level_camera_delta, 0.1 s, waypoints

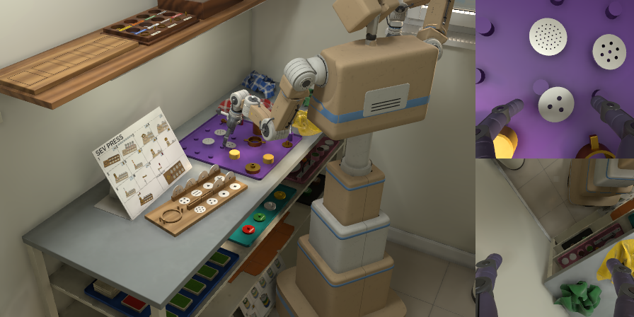R 702 958 2356, 0 100 0, -92 0 -39, 126, tips 0 -74 146, 0 74 147. L -50 1236 2150, -24 95 20, 32 -11 94, 84, tips 0 53 146, 0 -47 146. Base. Camera 1285, 0 53 85, 100 0 0

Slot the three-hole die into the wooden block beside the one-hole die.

R500500500 L504500503495479494490t500496500i500507495 B500500499
